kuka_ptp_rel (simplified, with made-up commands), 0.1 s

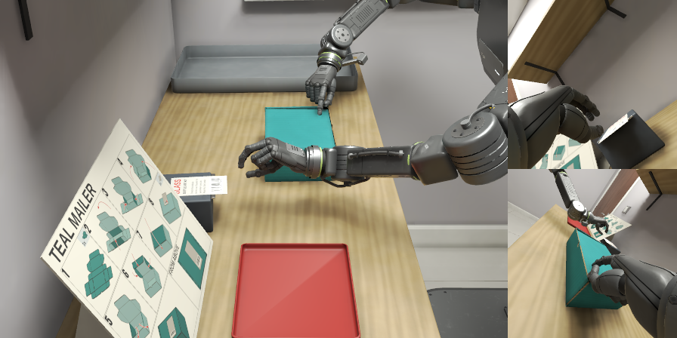R joints 85 61 -108 107 124 -24 -46, 482 -139 66, 3 29 -96, 44 85 28, 0, tips 28 66 79, 24 94 101, 5 34 54, -8 32 49, -18 31 46. L joints 62 52 -93 96 137 62 -60, 654 257 110, 86 9 -50, -50 -5 -87, 15, tips 12 -25 104, 19 -53 105, 5 -53 105, -9 -34 55, -18 -33 50. Torso joints 679. Camera 569 1424 719, 5 -88 -46, -100 -5 -3

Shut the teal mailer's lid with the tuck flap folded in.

L: PTP_REL {A1 -0.23, A2 -0.48, A3 -0.06, A4 -0.94, A5 -0.39, A6 -0.17, A7 0.53}
L: GRIP(16.1)
L: SET_thumb({thumb_x 1.1, thumb_y 1.7, thumb_z 0.0})
L: SET_index({index_x 0.0, index_y -1.9, index_z 0.0})
L: SET_middle({middle_x 0.0, middle_y -1.4, middle_z 0.0})
